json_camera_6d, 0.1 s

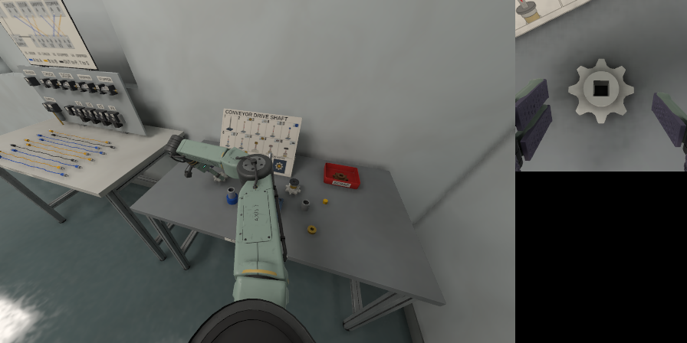R -203 7 843, 40 40 83, 68 47 -56, 95. Base. Camera 604, 0 -76 -65
{"arm": {"position": [-0.203, 0.007, 0.843], "rotation": [0.615, -0.784, 0.085, 0.682, 0.474, -0.557], "gripper": 0.095}, "base": [0.000, 0.000, 0.000]}

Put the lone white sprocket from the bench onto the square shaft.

{"arm": {"position": [-0.201, 0.008, 0.846], "rotation": [0.613, -0.785, 0.085, 0.684, 0.475, -0.554], "gripper": 0.095}, "base": [0.000, 0.000, 0.000]}
